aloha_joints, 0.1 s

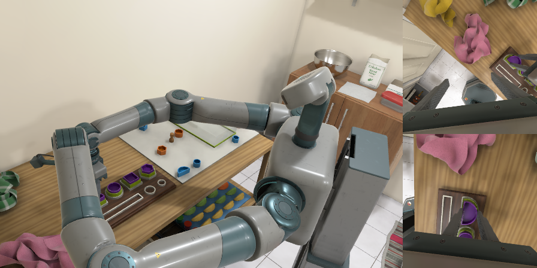R joints 91 -11 -94 53 93 -87 -6, 672 159 67, 0 0 -100, 93 -36 0, 43. L joints 110 59 -94 106 104 -100 76, 553 369 226, -1 0 -100, 48 -88 0, 128. Torso joints 644. Base. Camera 86 917 1023, 23 -78 -58, -93 -36 11
[1.927, 1.031, -1.646, 1.851, 1.814, -1.742, 1.331, 1.00, 1.589, -0.186, -1.643, 0.917, 1.626, -1.519, -0.106, 0.33, 0.644, 0.000, 0.000, 0.000]

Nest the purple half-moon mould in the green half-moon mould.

[1.927, 1.031, -1.646, 1.851, 1.814, -1.742, 1.331, 1.00, 1.580, -0.187, -1.646, 0.915, 1.619, -1.511, -0.106, 0.26, 0.644, 0.000, 0.000, 0.000]
